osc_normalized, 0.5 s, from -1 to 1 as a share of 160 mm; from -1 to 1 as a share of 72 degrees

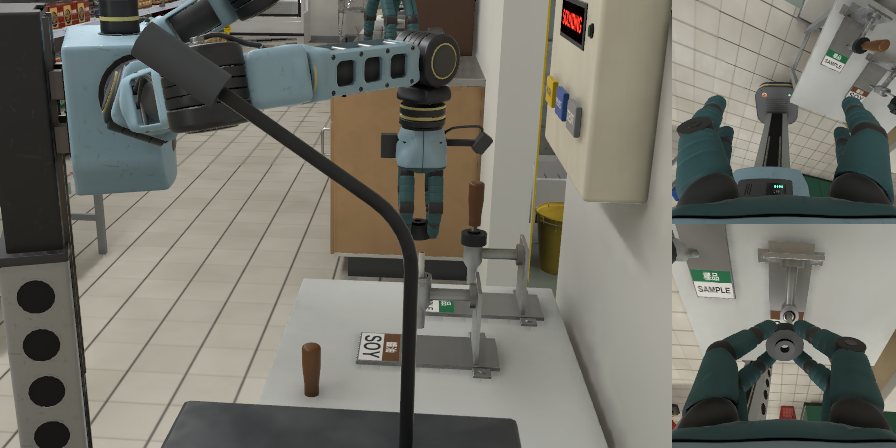R 415 -400 189, 0 1 -100, -30 -95 -1, 15, tips 19 -14 130, 19 17 131, -19 17 131, -19 -16 130. L 483 -67 388, 0 0 -100, 0 -100 0, 112, tips 19 66 131, 19 -66 131, -19 -66 131, -19 66 131. Base. Camera 21 -1416 548, 25 92 -32, 96 -26 0

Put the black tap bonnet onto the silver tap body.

[0.004, -0.015, -0.032, 0.000, 0.002, 0.014, 0.99, 0.000, 0.000, 0.000, 0.000, 0.000, 0.000, 0.000, 0.000, 0.000, 0.000, 0.000, 0.000, 0.000, 0.000, 0.000, 0.000, 0.000, 0.000, -1.00, 0.000, 0.000, 0.000, 0.000, 0.000, 0.000, 0.000, 0.000, 0.000, 0.000, 0.000, 0.000, 0.000, 0.000, 0.000]
